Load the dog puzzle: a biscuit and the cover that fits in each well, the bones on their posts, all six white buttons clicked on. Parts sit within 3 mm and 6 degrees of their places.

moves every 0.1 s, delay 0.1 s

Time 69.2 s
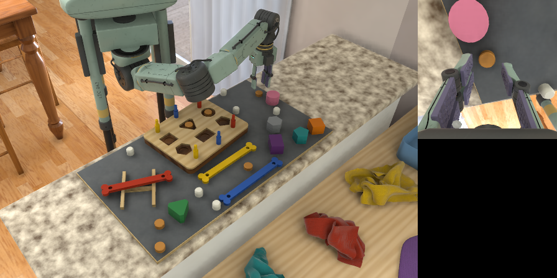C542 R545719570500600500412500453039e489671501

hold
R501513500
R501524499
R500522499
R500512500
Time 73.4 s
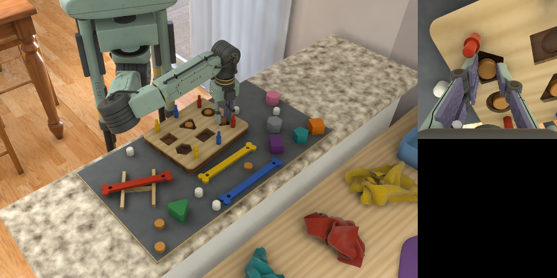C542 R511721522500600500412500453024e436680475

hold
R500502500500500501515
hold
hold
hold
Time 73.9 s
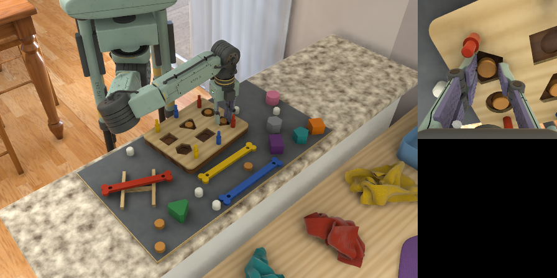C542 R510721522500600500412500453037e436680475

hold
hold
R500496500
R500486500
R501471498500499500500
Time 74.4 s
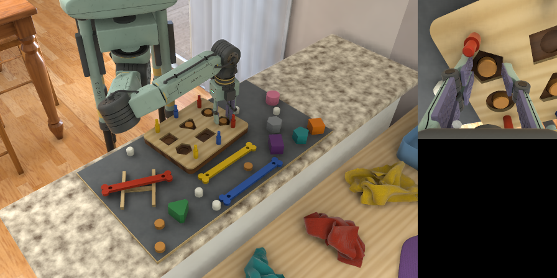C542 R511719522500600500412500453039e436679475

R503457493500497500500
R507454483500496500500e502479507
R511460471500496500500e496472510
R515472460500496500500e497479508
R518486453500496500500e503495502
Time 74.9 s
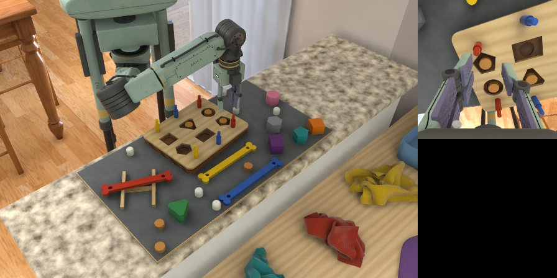C542 R514699513500600500415500448039e437670478

R519499450500496500500e508506498
R519508450499496500500
R518515451499497500500e509512496
R518521453499497500500e506504499
R517529455499496499500e505504499
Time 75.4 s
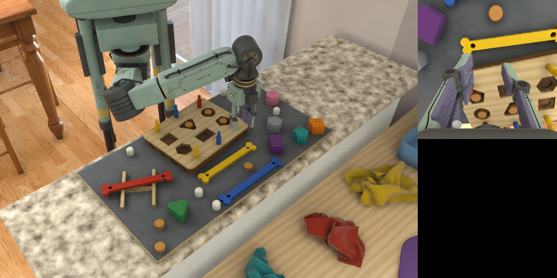C542 R525701487499600501418500442039e440671478

R514536462499496499500e505513496
R510537473499497499500
R505530488499498500500
R501520498
R500510501
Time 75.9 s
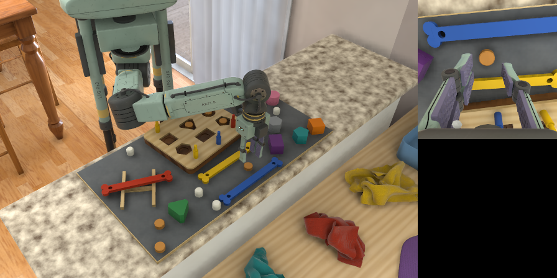C542 R530717473499600500421500438039e443677476

hold
hold
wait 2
R500512500
R500523500
R500522500
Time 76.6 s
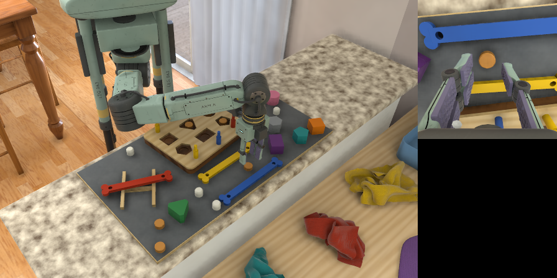C542 R530722474499600500421499438039e442681475

R501512500e497503499
R500505500
hold
hold
R500500500
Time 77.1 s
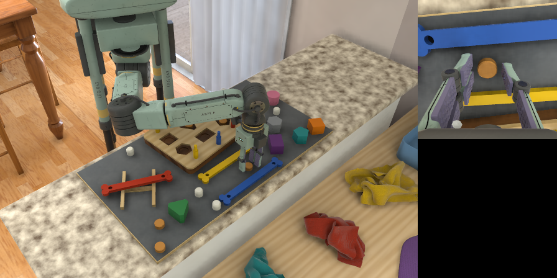C542 R530727473499600500421499438039e442682475

R500500500500500500482
hold
hold
hold
hold
hold
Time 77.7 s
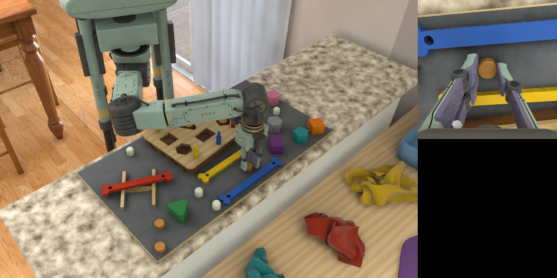C542 R530727473499600500421500438024e442682475

R500498500
R500490500
R498480501
R488470504
R476464507
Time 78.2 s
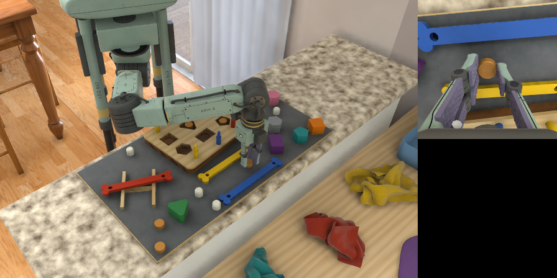C542 R529721474500600500421500438024e442681475

R465467509e469483504
R459471511e462484505
R455477512
R453481513501500500500
R452486513e455495508
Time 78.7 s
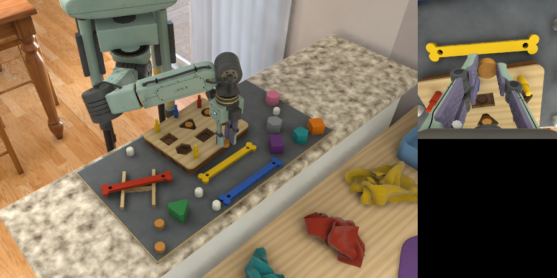C542 R509705479500600499421500438024e426673477

R451491513e450486516
R450499514e449490518
R453508513e454504515
R462524510e461517509
R474536507e471521505
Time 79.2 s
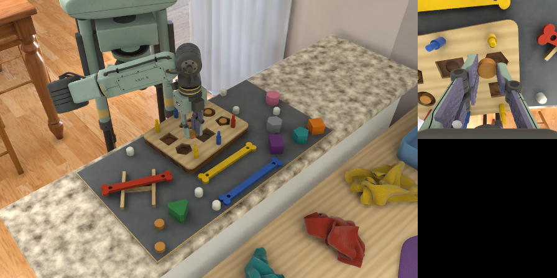C542 R484705485500600499421500438024e400671483

R487531504e483513503
R495520502e492503503
R500509501e498498502
hold
hold
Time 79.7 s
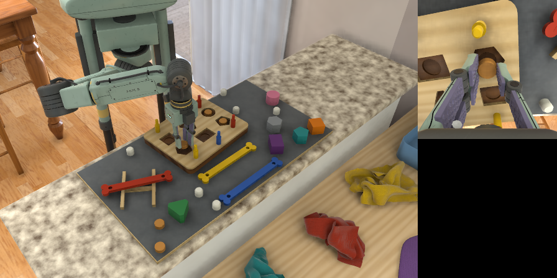C542 R479716487500600500421500438024e391676485

hold
R500504500
R500509500
R500511500
R500509500
R500507500
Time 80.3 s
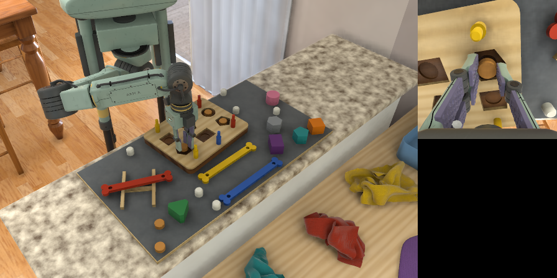C542 R479720487500600500421500438024e391677485

R500505500
hold
hold
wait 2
R500501500500500500515
hold
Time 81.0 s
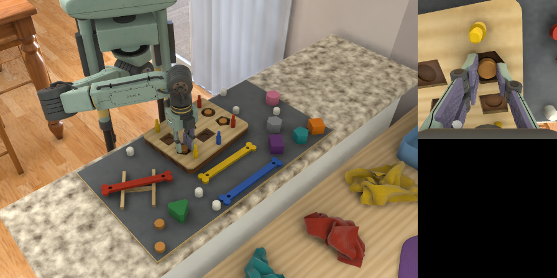C542 R479721487500600500421500438024e390679485

hold
hold
hold
hold
R500495500
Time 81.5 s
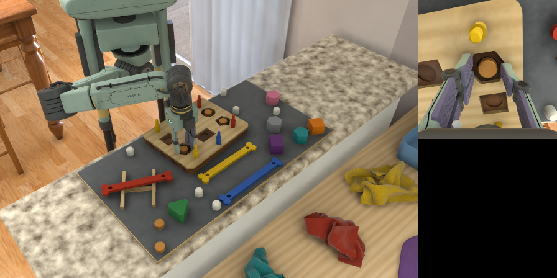C542 R479721487500600500421500438039e390679485

R500485500
R499471495
R496461485e503482505
R494460472
R492467459
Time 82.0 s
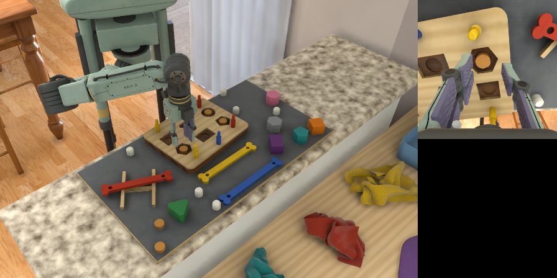C542 R478708482500600500421500438039e391674486

R491479452
R490487448e504491502
R489493445e504487504
R488498444e507492500
R489503444e511501494
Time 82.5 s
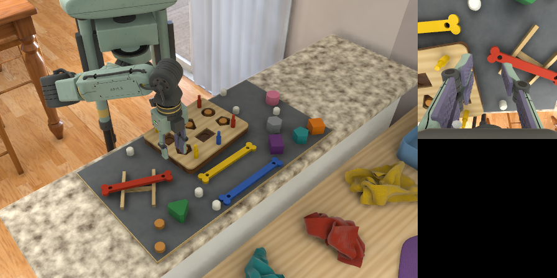C542 R473699456500600501421501438039e394669487

R489507444e514506491
R489511445e515509490
R489516446e517510489
R490525451e515513489
R492535458e511517490
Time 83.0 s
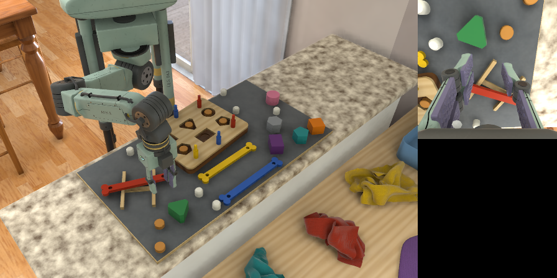C542 R468704428500600501421501438039e402672482

R495537471
R497531487
R500520497
R500509500
hold
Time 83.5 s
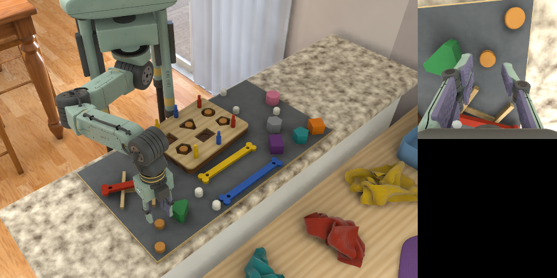C542 R466718418500600501421500438039e404680479

hold
hold
R500513500
R500524500
R499523500
R500512500
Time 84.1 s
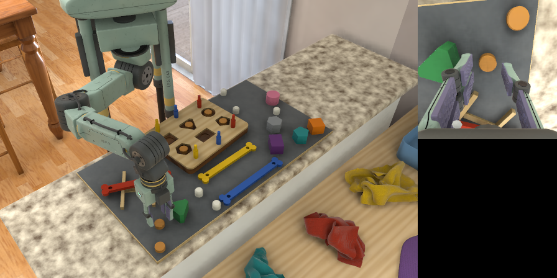C542 R466723418500600500421500438039e403683478

R500504500
hold
hold
hold
R500500500500500500482
hold
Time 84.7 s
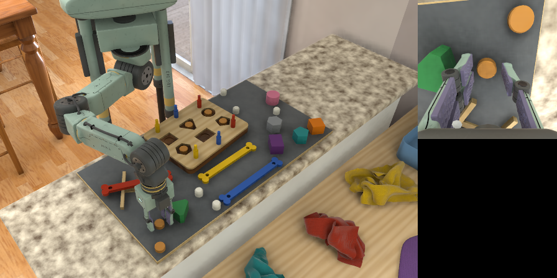C542 R466727418500600500421500438039e402685478

hold
hold
hold
hold
R500497500
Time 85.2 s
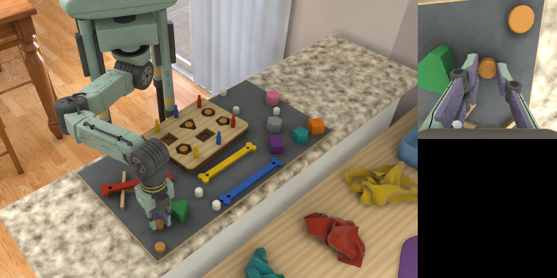C542 R466727418500600500421500438024e402685478

R500484500e503488502
R501470503
R501466519499501500500
R501471537500503500500
R500480549500504500500e475487514
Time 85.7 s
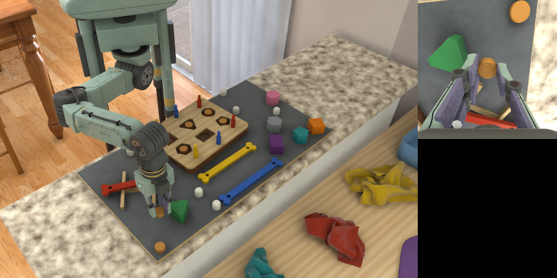C542 R466715423500600499421499439024e402679480

R500487554501504500500e474489515
R500492557501503500500e475493515
R501495556502503500500e478495514
R501497557502503500500e480495514
R501498558501504500500e482494514
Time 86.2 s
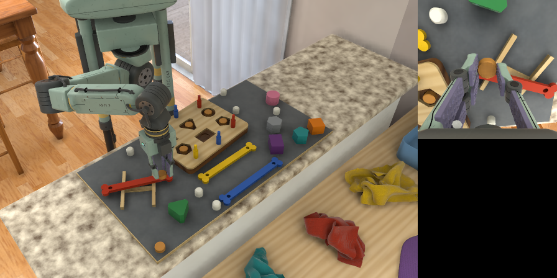C542 R466710452500600499417499444024e388674487

R501499557501504500500e484494514
R501500557502503500500e486494513
R501502556502503500500e488493512
R501504557501504500500
R501508556501504500500
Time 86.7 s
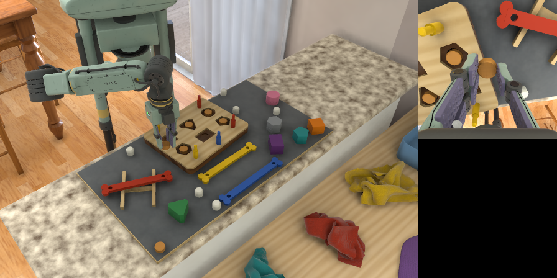C542 R466710482499600499414499450024e380671495

R501513550501503499500
R500516532
R500514512
R501509502
hold
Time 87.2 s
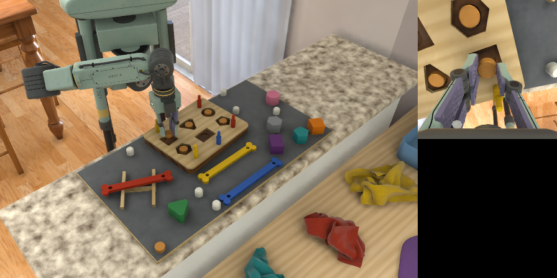C542 R466716498500600499412500453024e377670497

R500500500
hold
R500501500
R499505500e499499502
R499510501
R499511501
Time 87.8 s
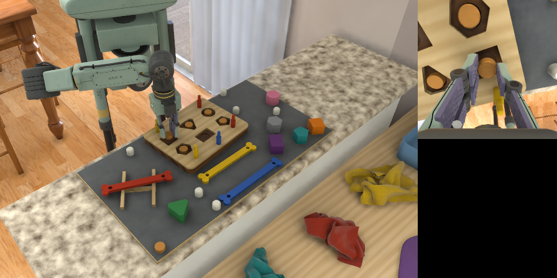C542 R466718499500600500412500453024e376671497

R500509500
R500506500
R500504500
R500503500
hold
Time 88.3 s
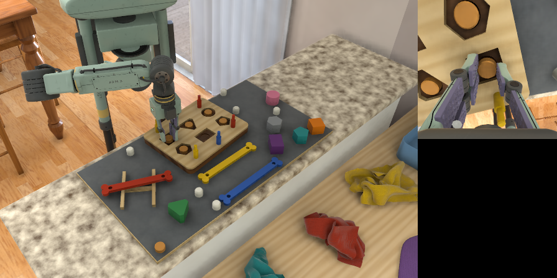C542 R466721499500600500412500453024e376672497

hold
R500501500500500501515
hold
hold
hold
hold
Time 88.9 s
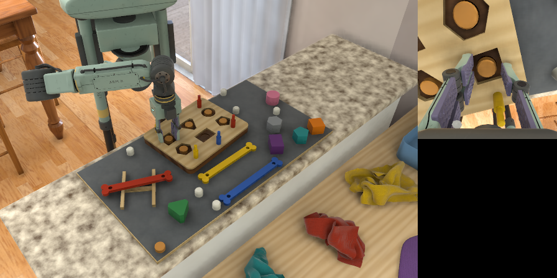C542 R466721499500600500412499453039e376672497

hold
R500495500
R500485500
R500479489
R501481470
R501486455e506499495
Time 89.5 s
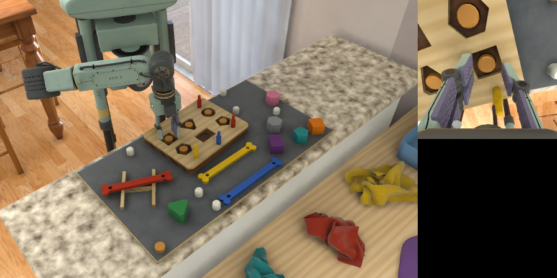C542 R466715495500600500412499452039e377671497

R500492449e508501493
R500495448e509504491
R500496447e511505489
R501497448e513503489
R501498447e515503488
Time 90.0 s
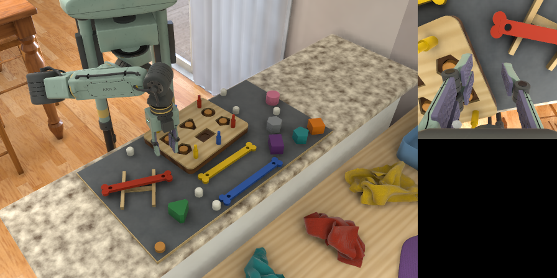C542 R466711471500600501412500453039e382672493

R501498446e518503487
R501499448e519503487
R500499447e521503487
R500500447e523503487
R501501447e527502486
